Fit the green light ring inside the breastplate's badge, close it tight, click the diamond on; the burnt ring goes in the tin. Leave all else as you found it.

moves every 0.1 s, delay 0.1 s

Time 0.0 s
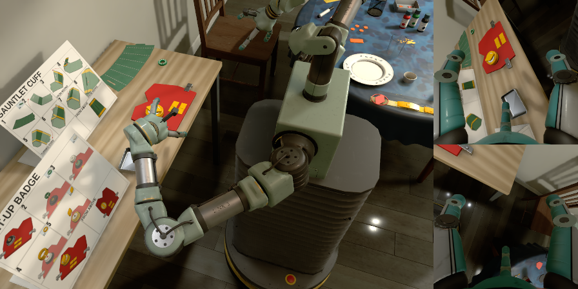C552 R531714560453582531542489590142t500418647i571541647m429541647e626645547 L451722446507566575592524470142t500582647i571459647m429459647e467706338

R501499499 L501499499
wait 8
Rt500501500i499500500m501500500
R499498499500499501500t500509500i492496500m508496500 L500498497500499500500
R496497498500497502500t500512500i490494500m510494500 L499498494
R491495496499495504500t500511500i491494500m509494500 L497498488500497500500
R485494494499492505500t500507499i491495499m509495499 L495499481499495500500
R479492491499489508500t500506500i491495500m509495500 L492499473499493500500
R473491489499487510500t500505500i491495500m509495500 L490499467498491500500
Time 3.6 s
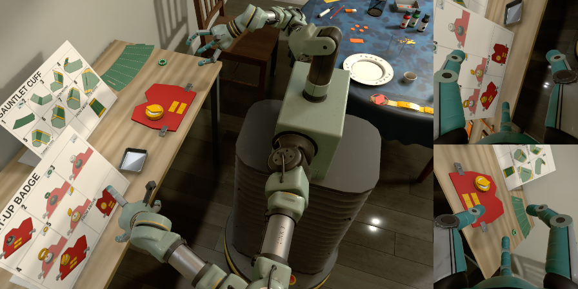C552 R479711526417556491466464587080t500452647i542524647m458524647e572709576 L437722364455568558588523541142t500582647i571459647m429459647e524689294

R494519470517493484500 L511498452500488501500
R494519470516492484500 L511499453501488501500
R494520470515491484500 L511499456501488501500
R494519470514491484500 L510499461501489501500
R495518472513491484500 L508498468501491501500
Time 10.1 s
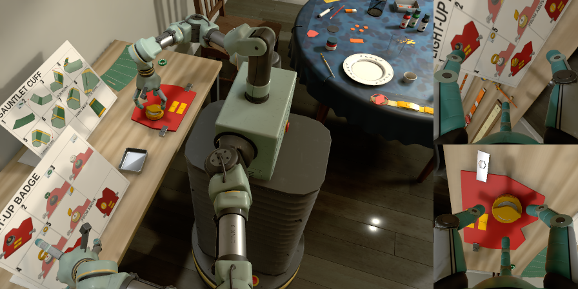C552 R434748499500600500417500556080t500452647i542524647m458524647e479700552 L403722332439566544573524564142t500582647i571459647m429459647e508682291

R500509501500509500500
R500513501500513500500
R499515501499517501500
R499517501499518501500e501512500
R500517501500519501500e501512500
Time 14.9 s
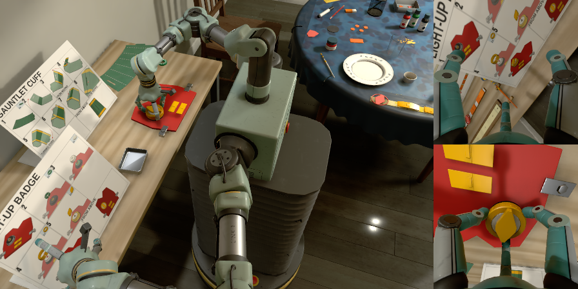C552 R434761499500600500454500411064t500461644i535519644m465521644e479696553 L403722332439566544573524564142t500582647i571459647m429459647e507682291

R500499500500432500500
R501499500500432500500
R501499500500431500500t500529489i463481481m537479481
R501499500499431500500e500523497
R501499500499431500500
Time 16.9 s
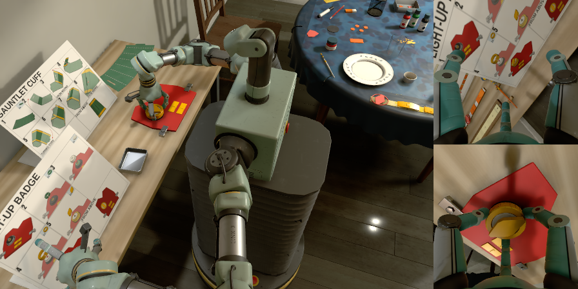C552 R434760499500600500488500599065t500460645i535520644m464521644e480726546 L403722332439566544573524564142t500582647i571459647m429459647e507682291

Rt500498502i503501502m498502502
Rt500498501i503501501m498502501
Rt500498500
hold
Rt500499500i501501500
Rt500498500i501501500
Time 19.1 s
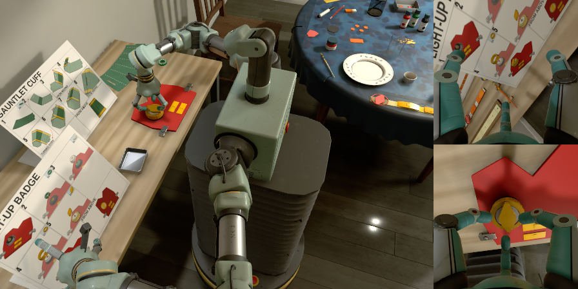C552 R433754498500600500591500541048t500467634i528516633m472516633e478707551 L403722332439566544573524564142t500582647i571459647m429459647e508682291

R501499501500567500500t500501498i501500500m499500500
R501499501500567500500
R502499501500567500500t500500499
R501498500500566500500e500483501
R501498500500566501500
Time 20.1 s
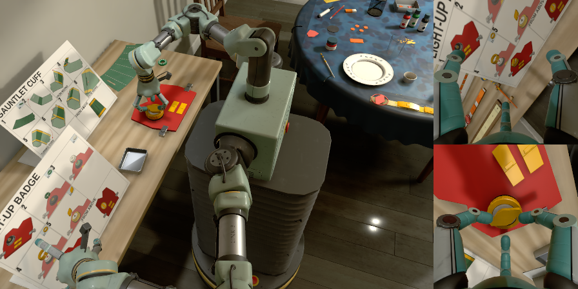C552 R433754498500600500490500401048t500468633i528516633m472516633e479687552 L403722332439566544573524564142t500582647i571459647m429459647e508682291

R501502501500529500500
R501505501
R501508501
R502512500
R502512500
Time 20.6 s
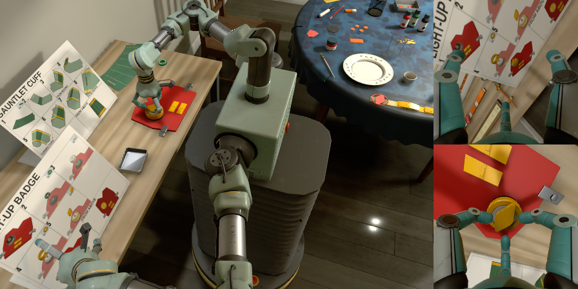C552 R433755498500600500457500409048t500468633i528516633m472516633e478686551 L403722332439566544573524564142t500582647i571459647m429459647e507682291

R502511500
R501507501
R501505501
hold
Rm500501500
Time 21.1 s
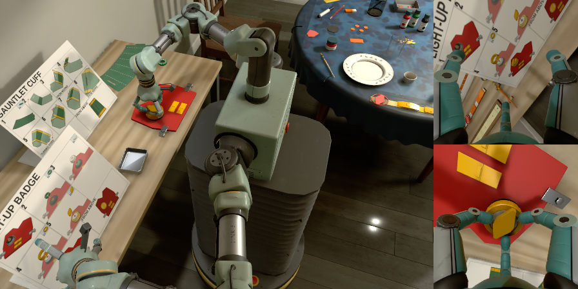C552 R433759498500600500458500409048t500468633i528515632m472515632e478689551 L403722332439566544573524564142t500582647i571459647m429459647e507682291

Rt500502500i497499501m502499501
Rt500511500i490495500m510495500
Rt500511500i489495500
R501502501500500500500t500503500i490495500m510495500
Rt500502498i500500498m500499498
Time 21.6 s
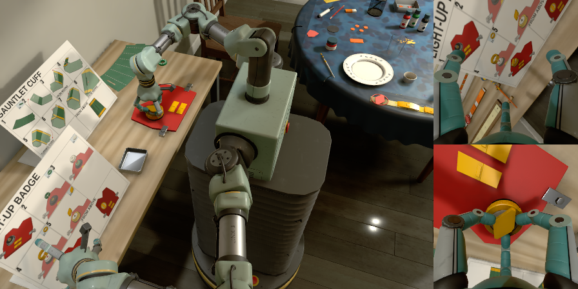C552 R433759498500600500458500409035t500474633i522512633m478513633e478689551 L403722332439566544573524564142t500582647i571459647m429459647e507682291

Rt500505496i497498496m503497496
Rt500508496i495497495m506496495
hold
Rt500508498i494495497m507495497
hold
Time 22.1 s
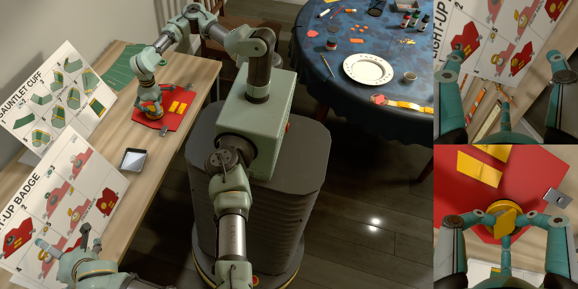C552 R433760498500600500457500410034t500474632i521512631m479513631e478689551 L403722332439566544573524564142t500582647i571459647m429459647e507682291

hold
R502499500
R502498500
R502496500
R502493500m506493496
R501488500
R501485500
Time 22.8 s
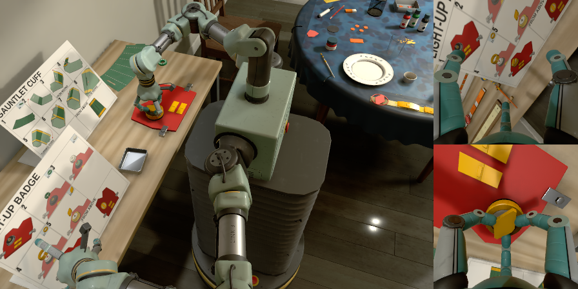C552 R433759498500600500458500409033t500475633i520513631m479513632e478688551 L402722332439566544573524564142t500582647i571459647m429459647e507682291

R501486500
R501490500
R501494501
Rt500508496i496494497
hold
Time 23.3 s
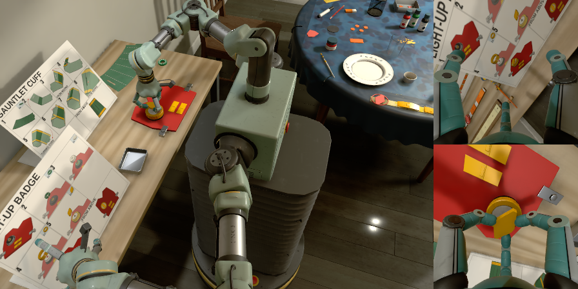C552 R433754498500600500458500409033t500475633i520513631m479513632e479685551 L403722332439566544573524564142t500582647i571459647m429459647e508682291

hold
R502496504500501500500
R504494508500503500500
R506490519500506500500
R509488529500510500500
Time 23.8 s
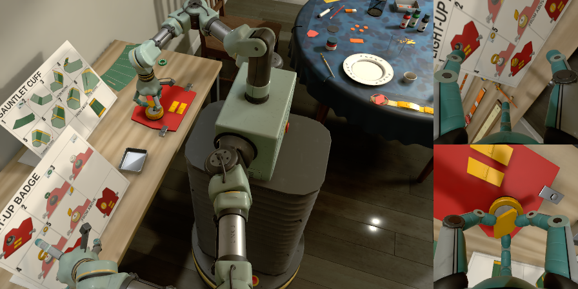C552 R434753501500600500455500411033t500475633i520512631m479513632e481684553 L403722332439566544573524564142t500582647i571459647m429459647e507682291

R513490543500514500500
R516493552500517500500
R517497559500519500500
R518498562500520500500
R518499563500520500500
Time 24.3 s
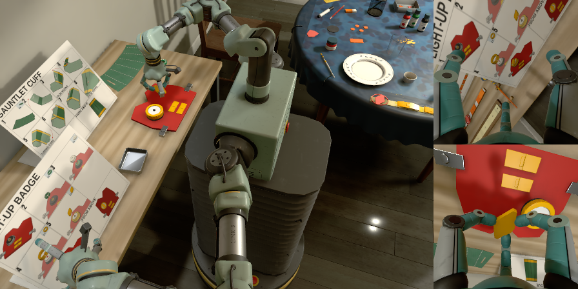C552 R439750520500600500437500423033t500475633i520512631m479513632e493682562 L403722332439566544573524564142t500582647i571459647m429459647e508682291

R518499563500521500500i497494498m506493495
R518499563500521500500
R518500562501520500500
R516505555501518500500
R514510547501515500500
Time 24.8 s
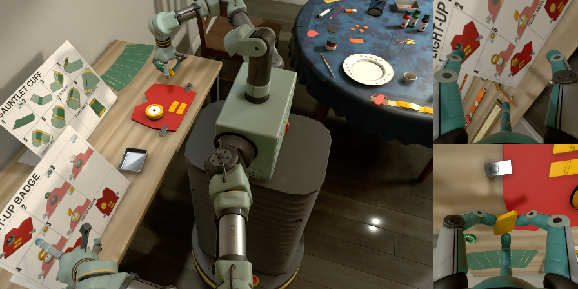C552 R446751549500600500415500448033t500475633i521512632m479513631e513685571 L403722332439566544573524564142t500582647i571459647m429459647e507682291

R510519534500511500500
R507526523500508500500
R504532512
R502532505
R501527502
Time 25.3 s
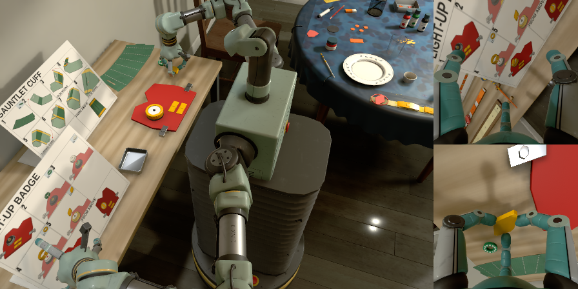C552 R449761559501600500409500458033t500475633i521512632m479513631e517690573 L403722332439566544573524564142t500582647i571459647m429459647e507682291

R501520500
R501512500
R501506499t500506497i498495498m504495497
Rt500502499i499498499m501498500
Rt500499500i500501499m499501501
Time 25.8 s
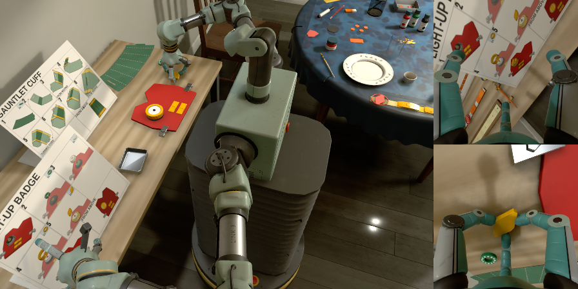C552 R449768559500600500409500458034t500474633i522512632m480512630e517694573 L403722332439566544573524564142t500582647i571459647m429459647e507682291

Rt500498500i501501499m498501501
Rt500497500i502502500m496502501
Rt500497500i503502500m496502501
Ri503502500
Rm498501501
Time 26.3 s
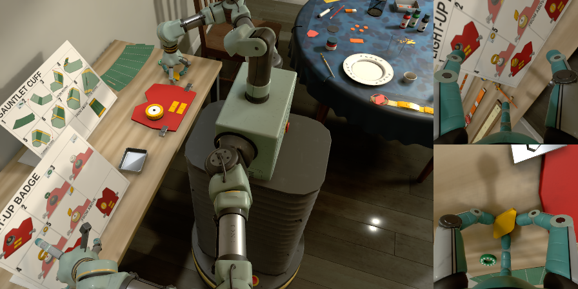C552 R449768559500600500409500458041t500470633i524515632m476514632e517694573 L403722332439566544573524564142t500582647i571459647m429459647e507682291

R501498501t500497501i505503504m494503504
R501494501t500494508i512507514m487507514
R501488500t500483513i513507512m487507512
R502480500t500485511i513507510m486507510
R501473500i515508506m485508506
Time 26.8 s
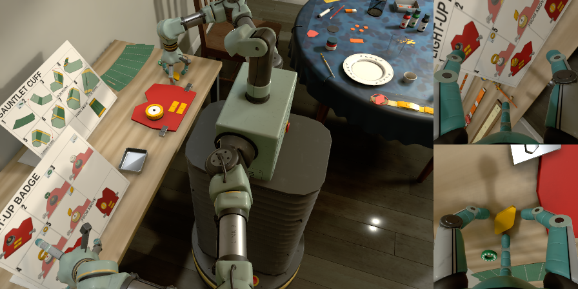C552 R449765559500600500409500458067t500457644i535521644m465520644e517693573 L403722332439566544573524564142t500582647i571459647m429459647e507682291

R500465498500501500500t500496502i507503503m493504503
R499463492500503500500t500499499i501500500m499501500
R497467483500506500500t500500499m503499499
R494474473500509500500i498499499
R490483461500513500500
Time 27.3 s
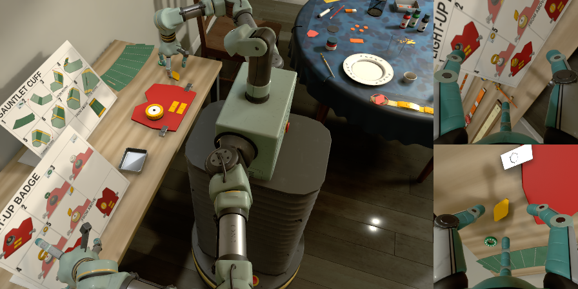C552 R448752556500600500407500462082t500452646i543524647m457525647e517687573 L403722332439566544573524564142t500582647i571459647m429459647e507682291

R487491451500516500500
R486495444500518500500
R486498440500519500500
R485498439500520500500
R485499439499521500500
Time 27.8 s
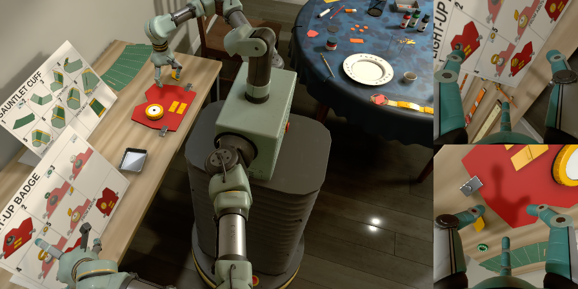C552 R442749534500600501401500486081t500452646i542524647m458525647e506681568 L403722332439566544573524564142t500582647i571459647m429459647e507682291

R485499439499521500500
R486500441499520500500
R487503446500518501500
R489508453500516501500
R492515464499513501500
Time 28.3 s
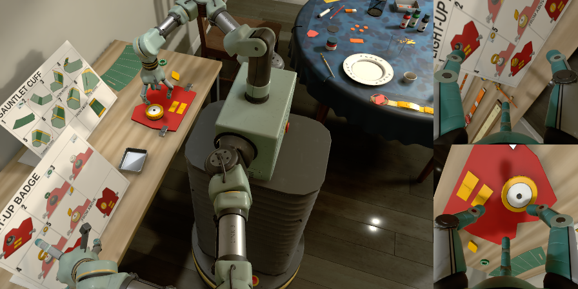C552 R436750508500600501401500516081t500452646i542524647m458525647e487674556 L403722332439566544573524564142t500582647i571459647m429459647e507682291

R495521474499509500500
R497523486499505500500
R499521494
R500514499
R501508500500502501500
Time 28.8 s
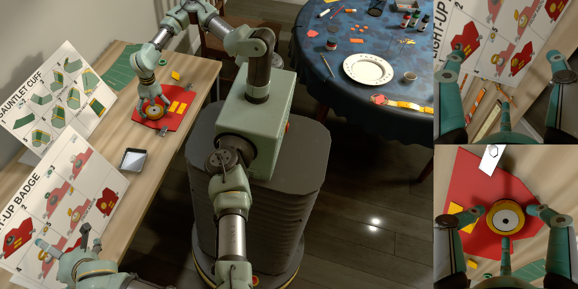C552 R434759499500600500403500526081t500452646i542524647m458525647e478677550 L403722332439566544573524564142t500582647i571459647m429459647e507682291

R501503500500509501500
R502500500500519500500
R501499501500535500500
R501498501500548500500
R501499501500556500500
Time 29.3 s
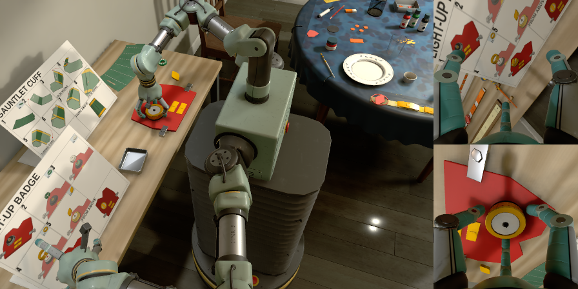C552 R434760499500600500419500558081t500452646i542524647m458525647e478676548 L403722332439566544573524564142t500582647i571459647m429459647e508682291

R501498500500559500500
R501499500500560500500
R501499501500559500500
R501499501500549501500
R501498501500537501500
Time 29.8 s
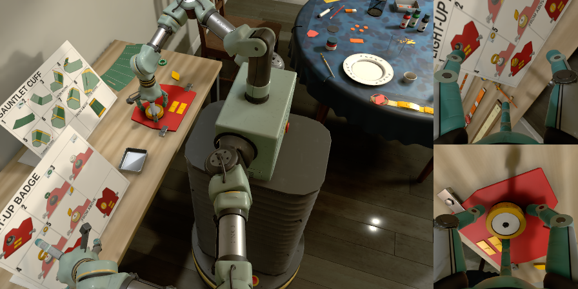C552 R433760499500600500492500600081t500452646i542524647m458525647e476667544 L403722332439566544573524564142t500582647i571459647m429459647e508682291

R502499501500522500500
R501498500500510500500
R501499500
R501499500t500504500i496498500m503498500
Rt500510493i491495493m509494493
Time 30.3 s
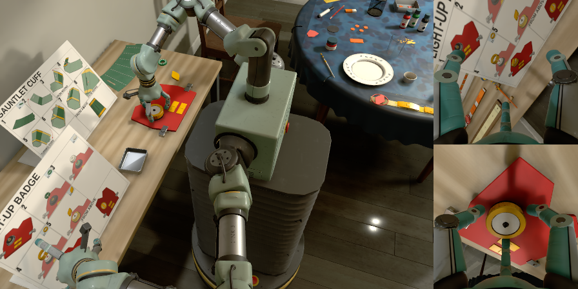C552 R434760499500600500511500599081t500452646i542524647m458525647e476665543 L403722332439566544573524564142t500582647i571459647m429459647e507682291

Rt500508500i490495499m510494499
Rt500503498i497498497m503498497
Rt500509499i489494498m512493498
Rt500520493i476486491m525486491
Rt500530488i465480483m535479483
Rt500528489i467481484m534480483
